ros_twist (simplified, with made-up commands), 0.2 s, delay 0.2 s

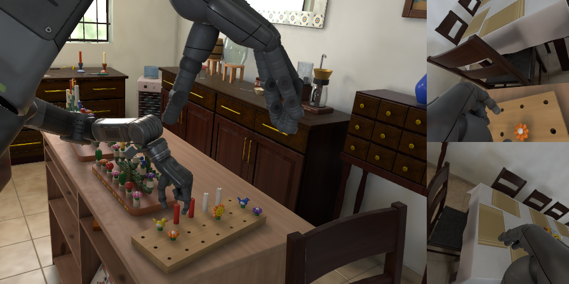R 440 -321 534, 0 0 -100, 100 0 0, 96, tips 15 -12 123, 21 106 124, 4 106 125, -13 107 122, -28 104 102. L 443 195 126, 0 0 -100, -85 53 0, 26, tips 15 -18 124, 15 -76 126, 6 -43 74, -10 -40 66, -21 -39 59. Base. Camera 352 -688 637, 19 92 -34, 98 -17 8

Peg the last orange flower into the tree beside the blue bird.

right_twist: {linear: {x: -0.002, y: 0.001, z: 0.001}, angular: {x: 0.00, y: 0.00, z: 0.00}}
right_gripper: {position: 0.096}
right_thumb: {thumb_x: 0.000, thumb_y: 0.000, thumb_z: 0.000}
right_index: {index_x: 0.000, index_y: 0.000, index_z: 0.000}
right_middle: {middle_x: 0.000, middle_y: 0.000, middle_z: 0.000}
right_ring: {ring_x: 0.000, ring_y: 0.000, ring_z: 0.000}
right_little: {little_x: 0.000, little_y: 0.000, little_z: 0.000}
left_twist: {linear: {x: 0.000, y: -0.001, z: -0.003}, angular: {x: 0.00, y: 0.01, z: -0.01}}
left_gripper: {position: 0.026}
left_thumb: {thumb_x: 0.000, thumb_y: 0.000, thumb_z: 0.000}
left_index: {index_x: 0.000, index_y: 0.000, index_z: 0.000}
left_middle: {middle_x: 0.000, middle_y: 0.000, middle_z: 0.000}
left_ring: {ring_x: 0.000, ring_y: 0.000, ring_z: 0.000}
left_little: {little_x: 0.000, little_y: 0.000, little_z: 0.000}
cmd_vel: {linear: {x: 0.000, y: 0.000}, angular: {z: 0.00}}
